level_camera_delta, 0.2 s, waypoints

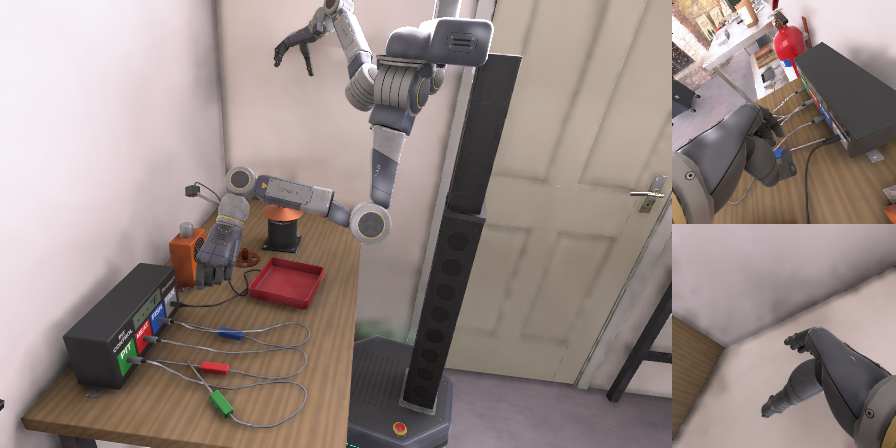R -130 106 1334, -9 93 35, -97 -17 20, 96, tips 15 -12 123, 21 106 124, 4 106 125, -13 107 122, -28 104 102. L -251 515 692, -19 98 1, 7 0 100, 11, tips 18 -28 106, 18 -66 107, 7 -43 74, -10 -42 65, -21 -40 59. Base. Camera 629, 3 45 89, 100 -7 0

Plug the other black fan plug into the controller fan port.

R499500501500500500500 L520487498500500499499t500499500i500500500m500500499r500501500l500501501 B500500500
